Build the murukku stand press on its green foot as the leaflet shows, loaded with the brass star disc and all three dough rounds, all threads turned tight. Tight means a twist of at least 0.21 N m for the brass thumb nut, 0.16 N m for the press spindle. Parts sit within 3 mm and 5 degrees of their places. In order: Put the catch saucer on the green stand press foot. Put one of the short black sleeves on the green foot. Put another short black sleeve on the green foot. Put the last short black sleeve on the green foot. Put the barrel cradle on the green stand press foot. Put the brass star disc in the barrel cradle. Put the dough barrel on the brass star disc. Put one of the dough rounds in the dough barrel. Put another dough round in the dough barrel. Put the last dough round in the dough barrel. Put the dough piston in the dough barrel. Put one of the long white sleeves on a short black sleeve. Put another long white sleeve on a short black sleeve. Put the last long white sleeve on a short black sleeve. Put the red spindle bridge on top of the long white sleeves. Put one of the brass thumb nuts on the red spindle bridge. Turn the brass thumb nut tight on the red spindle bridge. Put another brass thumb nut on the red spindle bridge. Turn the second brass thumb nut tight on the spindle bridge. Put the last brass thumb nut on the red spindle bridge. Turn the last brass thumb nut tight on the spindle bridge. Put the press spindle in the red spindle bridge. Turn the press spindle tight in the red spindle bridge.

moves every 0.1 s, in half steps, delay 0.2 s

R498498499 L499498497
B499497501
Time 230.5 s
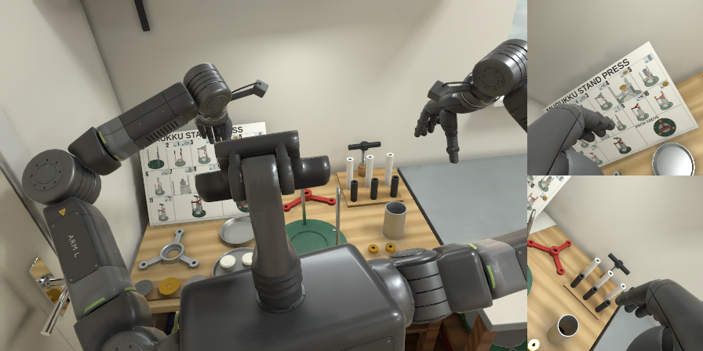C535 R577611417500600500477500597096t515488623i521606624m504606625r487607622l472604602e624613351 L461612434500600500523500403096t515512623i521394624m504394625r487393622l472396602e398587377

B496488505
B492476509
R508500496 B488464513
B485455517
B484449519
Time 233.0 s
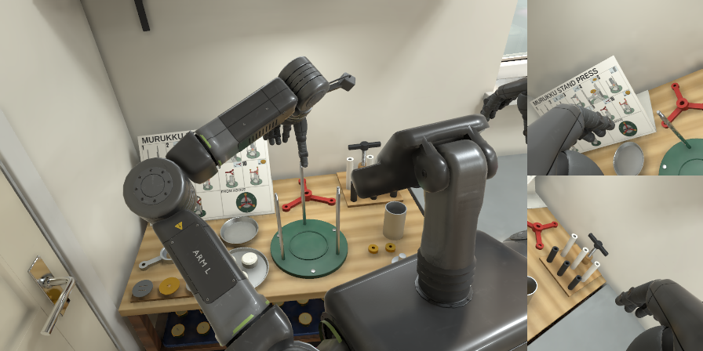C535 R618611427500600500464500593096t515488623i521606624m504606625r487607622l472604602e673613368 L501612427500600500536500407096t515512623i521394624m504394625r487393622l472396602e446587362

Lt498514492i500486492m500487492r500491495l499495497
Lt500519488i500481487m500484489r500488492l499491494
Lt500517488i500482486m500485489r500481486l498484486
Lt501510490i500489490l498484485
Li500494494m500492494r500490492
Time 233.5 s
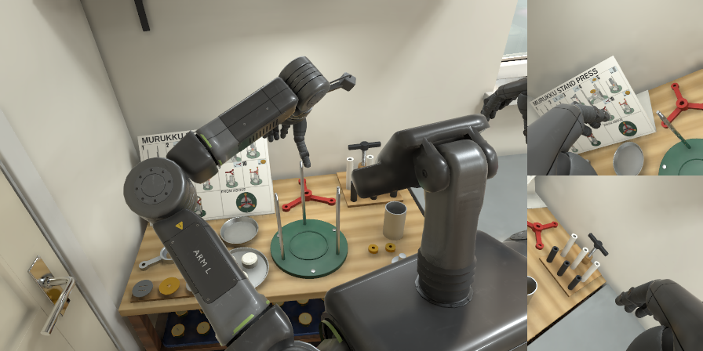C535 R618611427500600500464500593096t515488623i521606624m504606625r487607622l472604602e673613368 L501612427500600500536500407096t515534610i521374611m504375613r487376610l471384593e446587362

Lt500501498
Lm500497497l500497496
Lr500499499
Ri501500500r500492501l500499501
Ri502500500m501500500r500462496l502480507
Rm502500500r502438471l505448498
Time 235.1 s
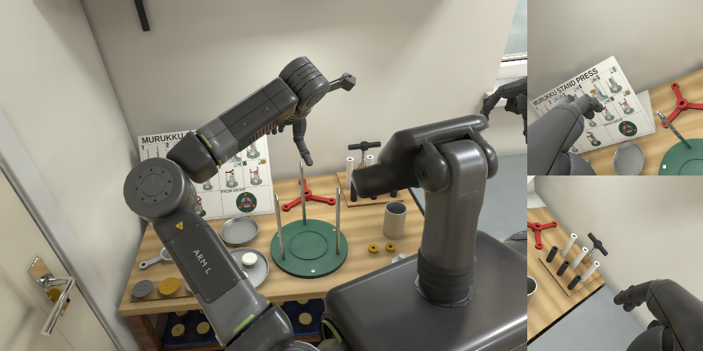C535 R618612427499600499466500594096t515488623i524605624m506606625r490540567l478539560e673614369 L501612427500600500536500407096t515536607i521370607m504369608r487369604l470376585e446587362

R497546549492538512500e494530534
R495556557491546514500e493534536
R489564562493552515500e489538541
R483570568495558515500e485542548
R478574571498560514500e482544551
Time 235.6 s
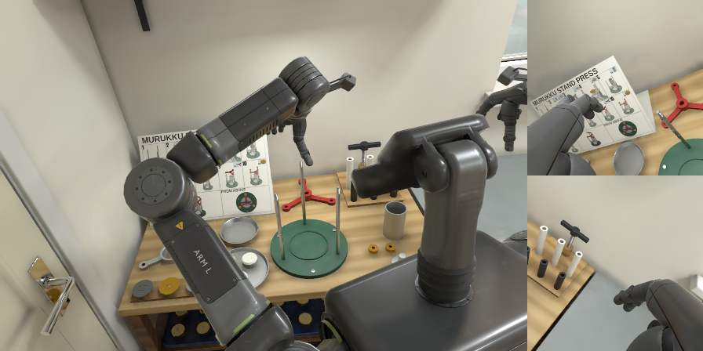C535 R617625441485599495503506600096t515488623i524605624m506606625r490540567l478539560e672622377 L501612427500600500536500407096t515536607i521370607m504369608r487369604l470376585e446587362

R471574573503560516500e478542552
R463574570508558515500e474538549
R454572567512556514500e469542553
R447562561517554514500e462536555
R444554552521548515500e464532547
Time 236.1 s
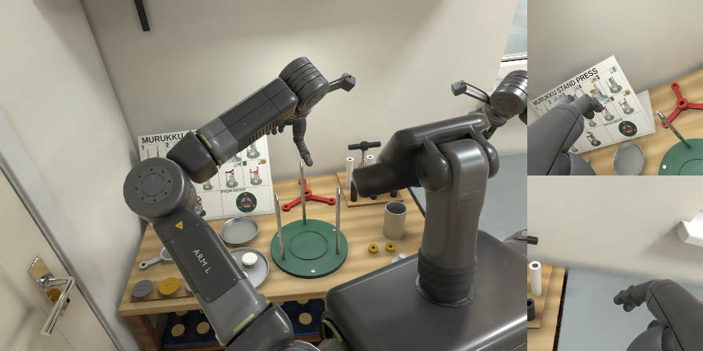C535 R609645461472595509552507585096t515488623i524605624m506606625r490540567l478539560e665633391 L501612427500600500536500407096t515536607i521370607m504369608r487369604l470376585e446587362

R442544545525542514500e460528546
R442536538527536515500e462526542
R442528532527532515500e460522540
R444520524526526517500e465518533
R448512517523518513500e468514528
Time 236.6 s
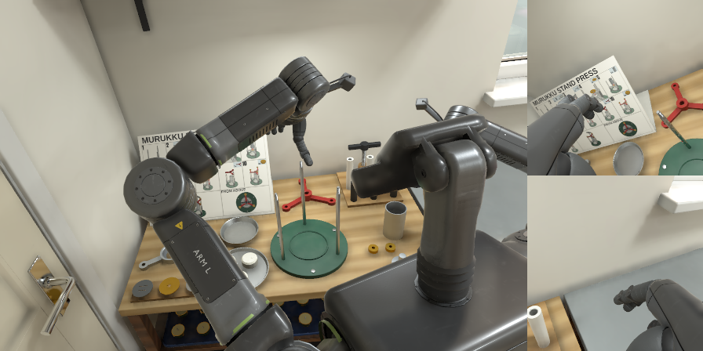C535 R596656473468588536577501564096t515488623i524605624m506606625r490540567l478539560e655641403 L501612427500600500536500407096t515536607i521370607m504369608r487369604l470376585e446587362

R457506510519512512500e474510521
R469502507516510509500e481508515
R480502502511506505500e489506509
hold
hold
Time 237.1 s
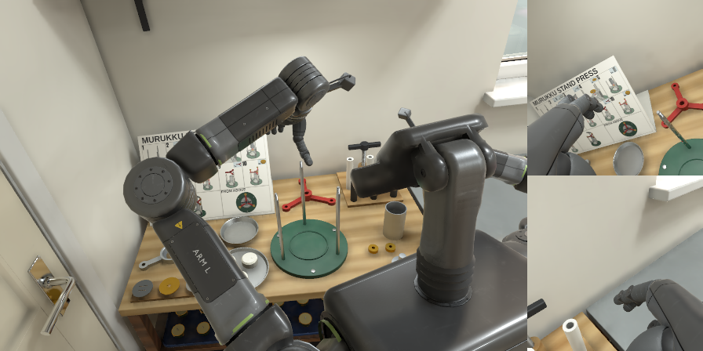C535 R585658478466576555585500553096t515488623i524605624m506606625r490540567l478539560e649643408 L501612427500600500536500407096t515536607i521370607m504369608r487369604l470376585e446587362

hold
R499496497
hold
R499502497t500504501i500493501m500496500 L496504501t500496504i500505504m500504504r500504504l501504505
R499518497t500509501i500487501m500491500 L486524512500498500500t500490508i500510508m500510508r500510508l502505506
R499536497t500511501i500486500m500488500 L475546526500496500500t500491508i500503503m500503502r500506505l501503504
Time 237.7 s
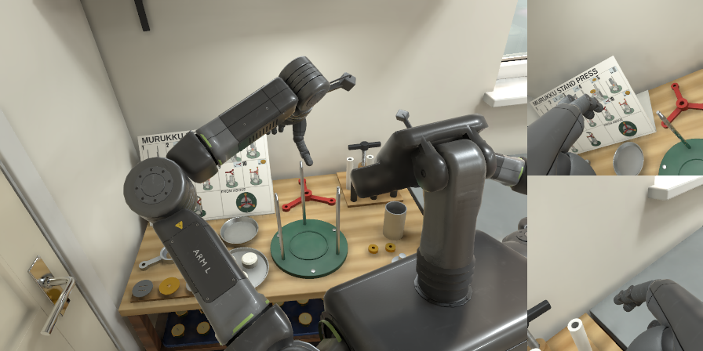C535 R584659478466575556585500552096t515489623i524603625m506605625r490540567l478539560e648643409 L501612427500600500536500407096t515535608i521371608m504370609r487370605l470377586e446587362

R499550497499500502500t500513500i500489500m500488500 L466568542500494500500t500491505i500505502m500502500r500505504l501503503
R499552497t500512500i500488500m500488500 L460580548500492500500t500503498i500503502m500503502l501503503
R499546496t500512500i500487500m500488500 L457586551t500502499i500504504r500504503l500503503
R499532496t500513500i500488500m500488500 L452586552502494501500t500501500m500503504e484548512
R499514496t500512500i500495500m500488500e501502498 L448584547502494501500t500498501i500503502m500503503e483544507
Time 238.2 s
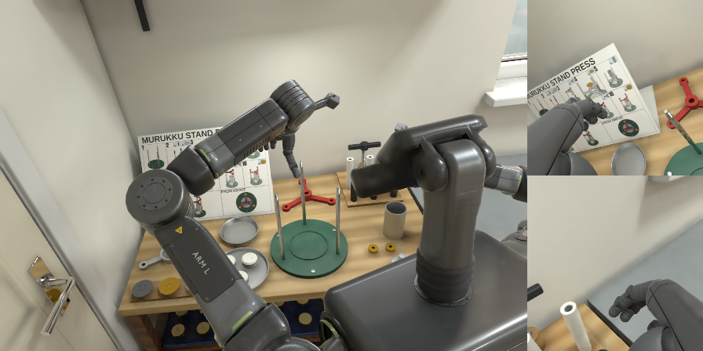C535 R584671478465575556585501552060t515508624i524581625m506586625r490540567l478539560e650647406 L492630438500600499541499409096t515528614i521380615m504378615r487379613l472384593e442597366

Rt500509500i500495500m500495500e500494500 L443586541503494499500t500496502m500501501r500501501e482546505
Rt500502500i500497500m500495500 L441586534503494499500t500487506i500509504m500505501
Rt500502500m500497500 L439590527500494500500t500499501i500499500m500501501
Rt500504499i500497499m500496499r500500499l501500499 L439590521500494500500t500493503i500504502m500503502
Rt500499500i501500500m500499500 L438592518502494501500t500505497i500496498m500499500
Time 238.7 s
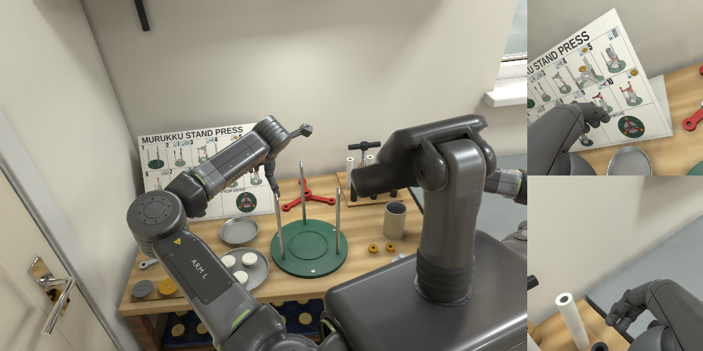C535 R584673478465575556585501552039t515519624i524572625m506574625r490540567l478539560e650647406 L478653449500600499545499411096t515519618i521386619m504383618r487381614l472385594e437610367

Rt500503500i500498500m500498500 L439590514502496501500t500504498e482544492
Rt501511498i499495499m500494499r500501498l500500498 L439592514502496501500
R499498497t500501500i500501500m501500500r500500501l500500501 L441590515502494501500
Rm500502500r500500501l500500501 L448584513501494498500
Rt499494501 L457568510500494500500
